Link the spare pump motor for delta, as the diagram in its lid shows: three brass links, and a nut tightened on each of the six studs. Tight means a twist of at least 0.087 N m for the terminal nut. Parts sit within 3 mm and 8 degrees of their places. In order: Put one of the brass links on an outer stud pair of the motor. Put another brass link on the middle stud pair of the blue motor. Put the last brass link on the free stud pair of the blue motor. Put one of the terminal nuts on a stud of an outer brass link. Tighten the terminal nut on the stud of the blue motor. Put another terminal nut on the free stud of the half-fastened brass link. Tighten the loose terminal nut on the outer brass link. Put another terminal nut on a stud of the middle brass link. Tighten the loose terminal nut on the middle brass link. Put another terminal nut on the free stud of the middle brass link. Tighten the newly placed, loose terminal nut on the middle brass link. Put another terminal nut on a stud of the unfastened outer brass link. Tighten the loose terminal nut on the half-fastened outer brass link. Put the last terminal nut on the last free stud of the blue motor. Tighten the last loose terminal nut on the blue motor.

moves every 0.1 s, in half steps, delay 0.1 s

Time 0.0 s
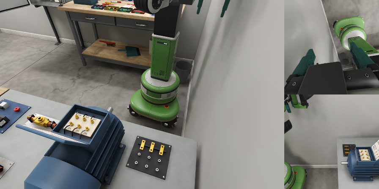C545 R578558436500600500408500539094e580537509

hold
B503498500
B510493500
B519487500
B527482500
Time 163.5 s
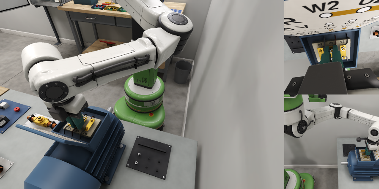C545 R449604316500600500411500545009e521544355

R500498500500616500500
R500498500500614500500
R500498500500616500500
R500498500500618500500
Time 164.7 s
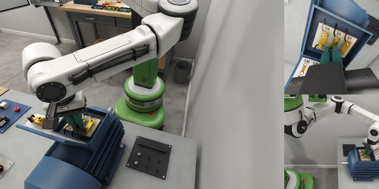C545 R449604316500600500600500507009e522534352

R500498500500580500500
R500498500500534500500
hold
hold
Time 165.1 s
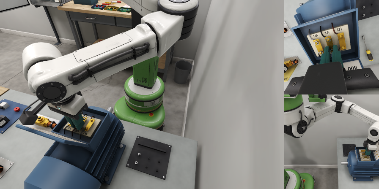C545 R449604316500600500592500462009e522533352

R500498500500500500510
R500498500500500500507
hold
hold
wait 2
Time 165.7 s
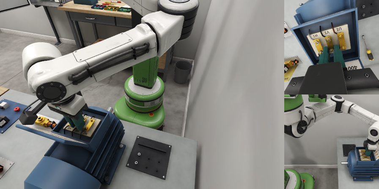C545 R449604315500600500592500462016e522533352

R500500500500498500500
R500500500500462500500
R500500502500414500500
R500498502500388500500
R502498500500382500500e498514502
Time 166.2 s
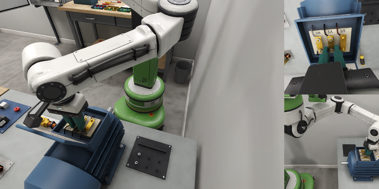C545 R449604316500600500600500502016e522536353

R500500500500382500500
R500500500500380500500
R500500502500380500500e500516504
R500500502500382500500
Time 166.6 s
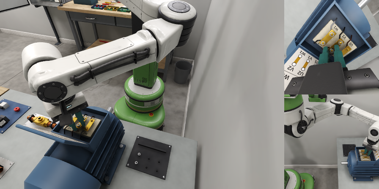C545 R449604316500600500563500578016e522540354

R500500502500382500500
R500500500500382500500e498524506
R500498500500380500500
R500498500500380500500e496522504
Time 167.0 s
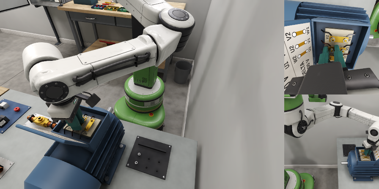C545 R449604316500600500481500598016e522545355

R500500502500382500500
R500500502500382500500
R498500500500382500500e494526506
R498500500500382500500
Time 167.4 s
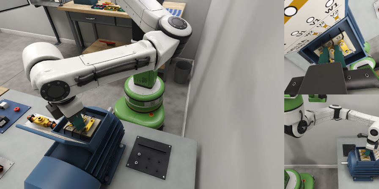C545 R449604316500600500413500549016e521551357

R500498500500382500500
R500500502500380500500e490530507
R500498500500380500500
R498498500500382500500
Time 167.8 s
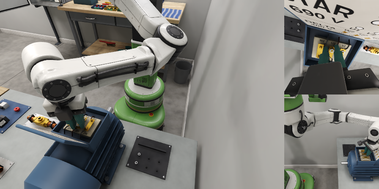C545 R449604316500600500407500464016e519557358

R498500500500382500500e484534509
R500500500500382500500
R502500500500382500500e485534511
R500500500500384500500
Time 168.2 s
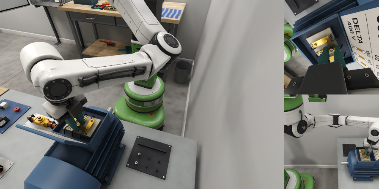C545 R449604316500600500477500403016e516565361

R500500500500420500500
R500500500500466500500
hold
hold
